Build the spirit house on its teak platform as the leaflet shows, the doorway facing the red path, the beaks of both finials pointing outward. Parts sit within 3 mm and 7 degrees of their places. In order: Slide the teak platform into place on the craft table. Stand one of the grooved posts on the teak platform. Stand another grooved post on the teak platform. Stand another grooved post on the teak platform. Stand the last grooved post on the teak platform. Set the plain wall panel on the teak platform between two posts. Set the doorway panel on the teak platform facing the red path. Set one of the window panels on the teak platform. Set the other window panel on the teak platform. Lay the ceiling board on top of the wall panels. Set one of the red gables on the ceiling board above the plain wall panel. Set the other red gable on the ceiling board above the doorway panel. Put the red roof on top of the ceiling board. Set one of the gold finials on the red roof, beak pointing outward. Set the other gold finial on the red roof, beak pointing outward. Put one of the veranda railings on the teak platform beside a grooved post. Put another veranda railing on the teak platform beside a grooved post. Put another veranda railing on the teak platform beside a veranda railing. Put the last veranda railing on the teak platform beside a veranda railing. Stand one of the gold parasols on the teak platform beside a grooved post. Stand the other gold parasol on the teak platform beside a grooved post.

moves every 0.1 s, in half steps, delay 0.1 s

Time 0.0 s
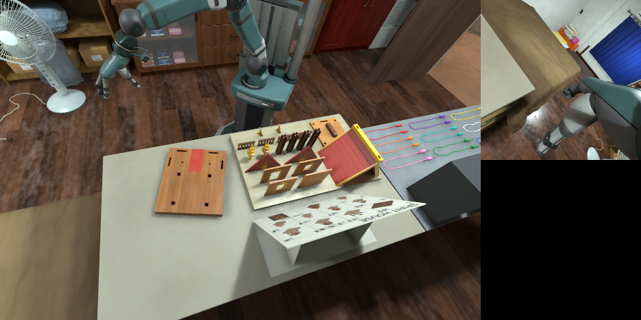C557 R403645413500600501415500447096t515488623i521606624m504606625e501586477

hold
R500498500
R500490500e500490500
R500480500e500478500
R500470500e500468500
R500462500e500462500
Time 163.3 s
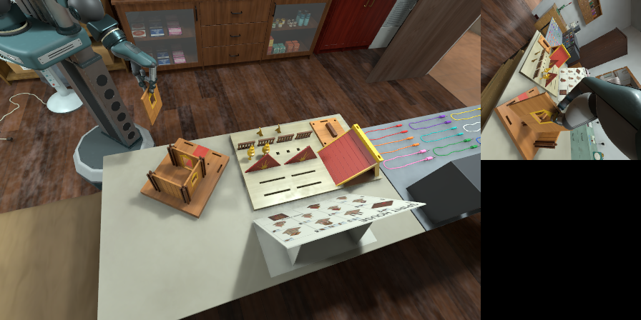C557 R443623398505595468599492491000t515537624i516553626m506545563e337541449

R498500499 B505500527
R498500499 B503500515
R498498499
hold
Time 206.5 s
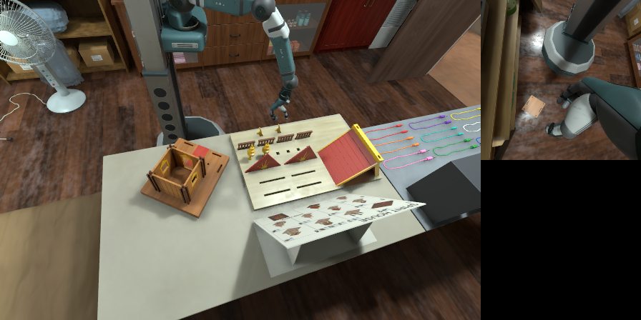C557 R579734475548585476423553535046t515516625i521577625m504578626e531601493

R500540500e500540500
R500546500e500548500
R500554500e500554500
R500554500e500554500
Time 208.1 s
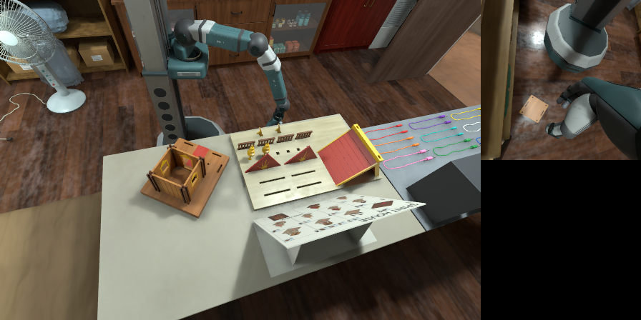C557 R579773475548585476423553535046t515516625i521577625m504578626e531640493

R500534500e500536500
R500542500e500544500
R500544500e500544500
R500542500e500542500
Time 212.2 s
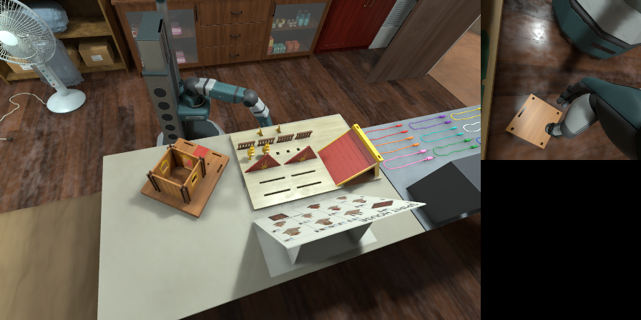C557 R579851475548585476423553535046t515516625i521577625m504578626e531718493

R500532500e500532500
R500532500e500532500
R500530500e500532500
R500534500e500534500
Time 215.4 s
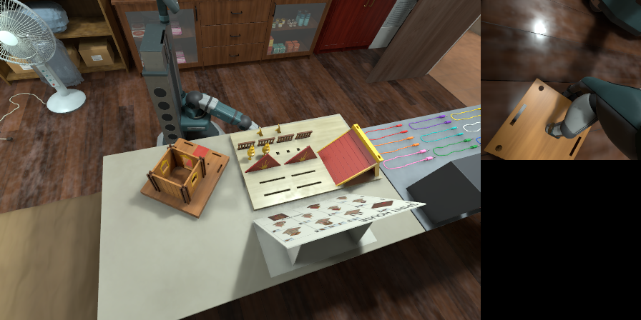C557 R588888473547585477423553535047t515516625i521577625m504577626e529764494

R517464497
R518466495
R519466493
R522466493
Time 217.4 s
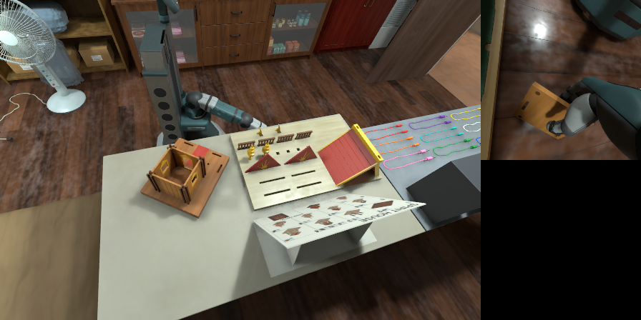C557 R600872470547585476423553535039t515523625i521575626m504578625e530760494

R496502502t500504500
R493504503t500505500
R493504503500498500500
R496502502t500504500
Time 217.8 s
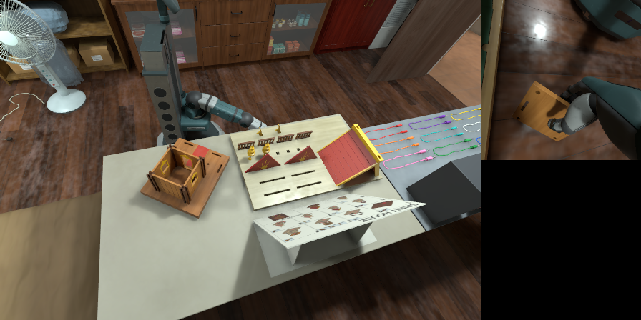C557 R599873471547585476423553535035t516527625i521575626m504578625e530759494

R496502502t500504500
R496502502t499504500
Rt499504500
Rt500504500
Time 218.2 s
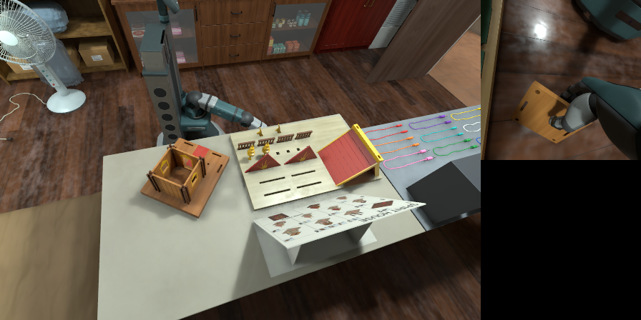C557 R598874471548585477423553535030t515532625i521575626m504578625e530758494

Rt500504500
R500498500t500504500
R500492500t500504500
R500482500t500504500
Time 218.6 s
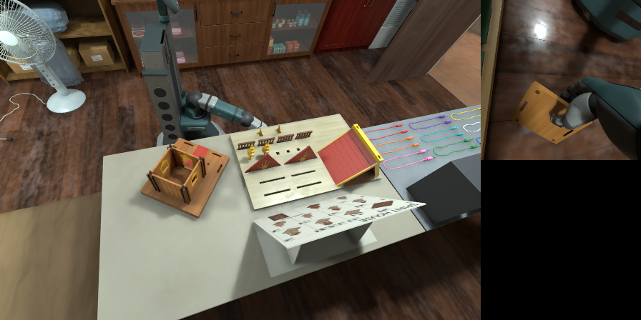C557 R598873471548585477423553535025t515536625i521575626m504578625e530757494

R497474501t500504500
R492472502t500504500
R486466503t500501499i500498499
R482460505t501506497i500494499m500498500
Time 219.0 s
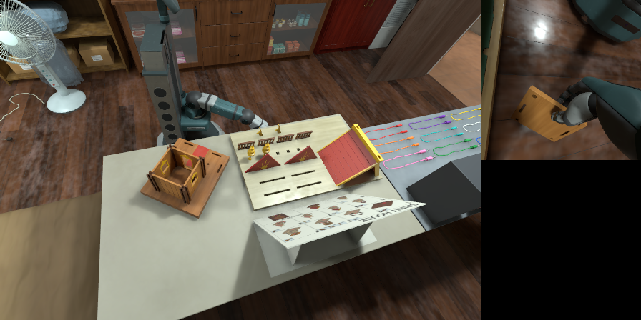C557 R596868472548585477423553535021t515541625i521575626m504578625e531748494

R478458507t501511495i500490498m500494499
R478462507t501511496
R482466505t499496502i500499501m500497501
R485472504i500500502m500497501
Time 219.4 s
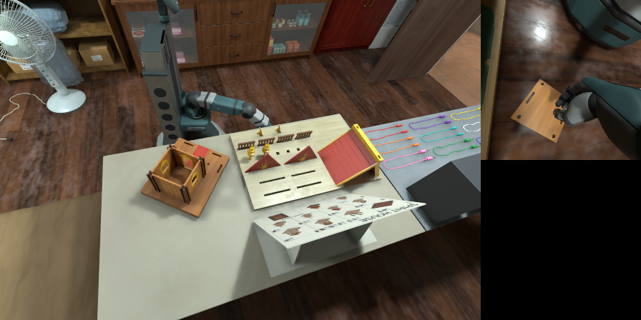C557 R592859473548585477423553535004t516551620i521566624m504573624e531735494

R492484502t499493504i500499502m500496501
R497494501t500498501i500496500m500495500
Ri500493500m500495500
Ri500493500m500495500
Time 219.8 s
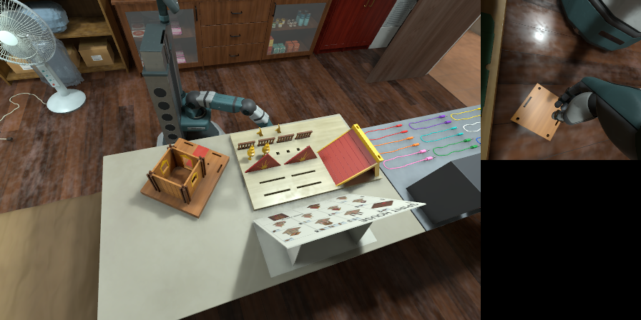C557 R590856473548585477423553535008t515543624i521564626m504568625e531732494

Ri500494500m500495500
Ri500493499m500495500
Ri500493500m500495500
Ri500494500m500495500
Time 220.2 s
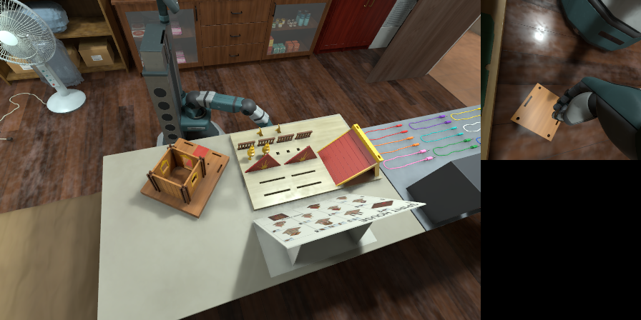C557 R590856473548585477423553535001t515543624i521556626m504562625e531732494

Ri500495500m500495500
Rt500499500i500496499m500495500
Rm500495500
Rm500495500
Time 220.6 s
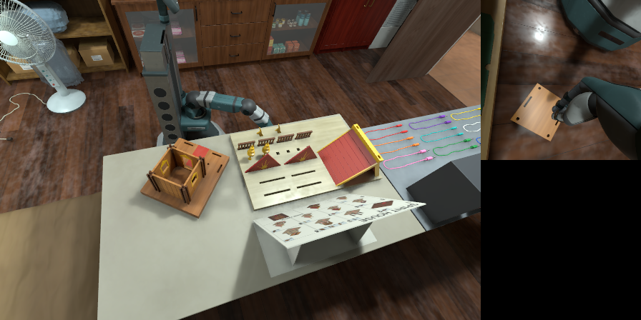C557 R590856473548585477423553535000t515541625i521552626m504557626e531732494

Rm500494500
Rt501509497i499494497m500498498
Rt502517494i499489495m500497497
Rt500504498i500502500m500505500
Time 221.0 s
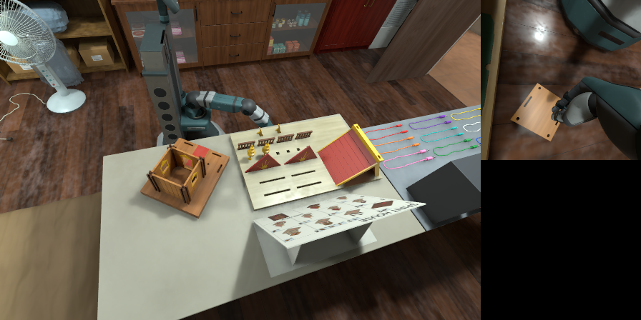C557 R590856473548585477423553535000t515542624i521551625m504551625e531732494

Rt500491501i500505501m500506500
Rt499487502i499505500m500506500
Rt499485503i500505501m500506501
Rt498485501i500505500m500505501
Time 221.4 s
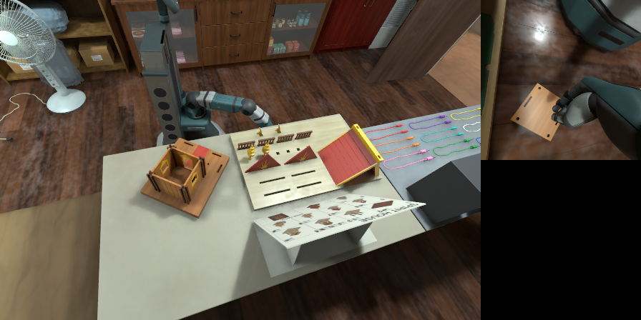C557 R590856473548585477423553535010t514532625i521556626m504558624e531732494

Rt498486500i500505500m500504501
Rt498487500i500505500
Rt498486499i500503499
Rt498486499i500501500
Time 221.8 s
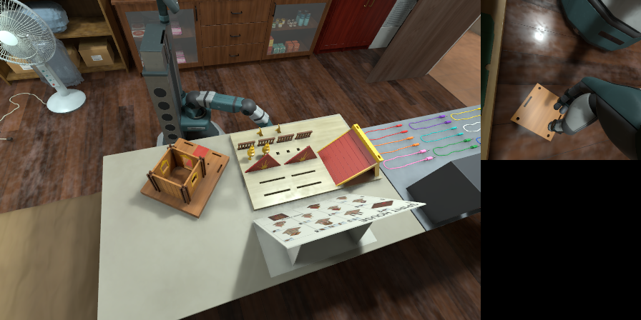C557 R590856473548585477423553535029t512518626i521562626m504562625e531732494

Rt498489499
Rt499494499
hold
Rt500500499
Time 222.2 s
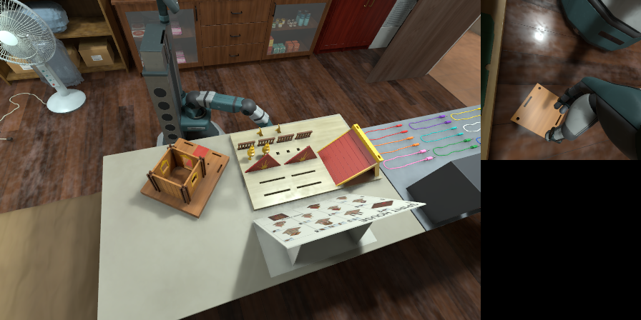C557 R590856473548585477423553535041t510506624i521562626m504562625e531732494

R497504501
R488522504
R478546507499500497500
R466568511499500494500
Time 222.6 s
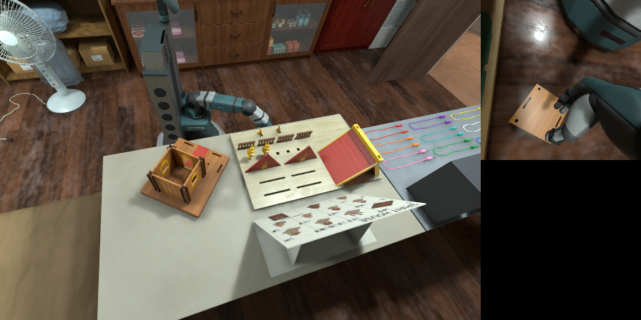C557 R587863474549584476423554534041t510506624i521562626m504562625e531734494

R460580514499500494500
R457588514499498494500
R460586514499498494500
R469580511499500494500
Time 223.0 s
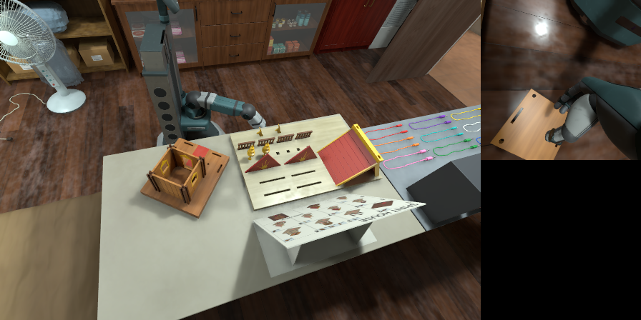C557 R579880477552582476425557533041t510506624i521562626m504562625e531744494

R481574507
R491560503
R498546499
R509528497
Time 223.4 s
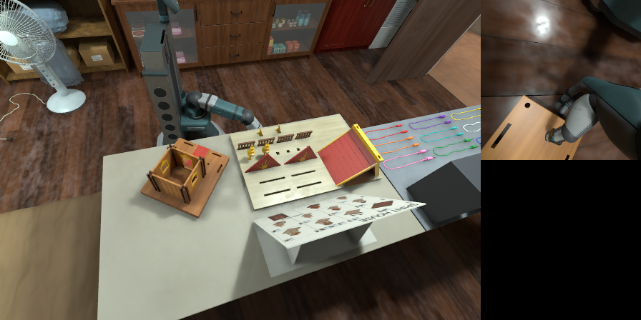C557 R577894478553581476426558533041t510506624i521562626m504562625e530757495

R518516495
R523506494
R524502492
R526498491m500501501
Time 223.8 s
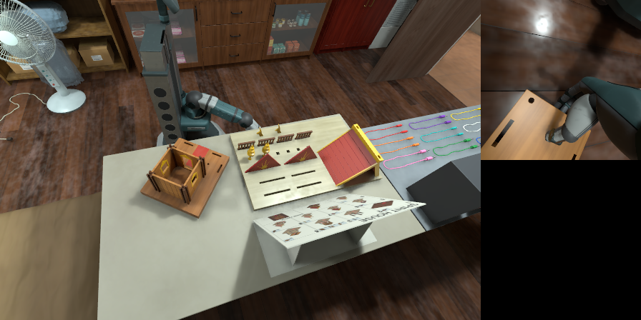C557 R582895476553582476426558533041t510506624i521562626m504562625e529762495

R522494493m500502501
R518484495
R512474496m499500500
R512466496m500499499
